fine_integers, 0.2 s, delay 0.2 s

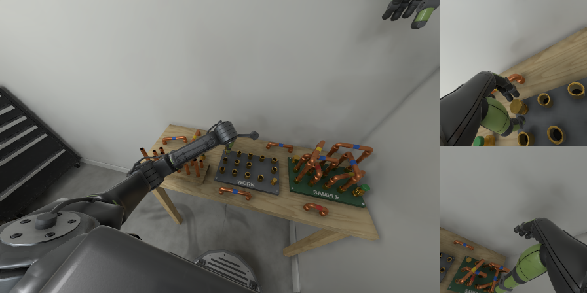R 551 -182 522, 0 0 -100, 100 -4 0, 96, tips 15 -12 123, 21 106 124, 4 106 125, -13 107 122, -28 104 102. L 550 139 38, 1 0 -100, -96 -30 -1, 36, tips 15 -21 124, 24 -72 125, 6 -72 125, -10 -41 66, -21 -39 60. Base. Camera 99 25 558, 64 22 -74, 32 -95 0
55128,-18156,52188,-22609,-21788,79,9600,1496,-1203,12307,2111,10564,12424,395,10633,12532,-1254,10668,12163,-2815,10436,10223,55006,13936,3777,-25249,18605,-90,3575,1506,-2115,12437,2396,-7194,12525,634,-7186,12493,-979,-4052,6610,-2138,-3868,5983,0,0,0

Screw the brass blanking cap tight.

55141,-18181,52192,-22616,-21791,88,9600,1492,-1200,12307,2113,10562,12425,393,10631,12533,-1256,10666,12164,-2816,10434,10224,55109,13929,3582,-25237,18631,-23,3587,1535,-2069,12438,2452,-7235,12524,632,-7191,12490,-981,-4056,6610,-2118,-3863,5990,-2,-7,-2
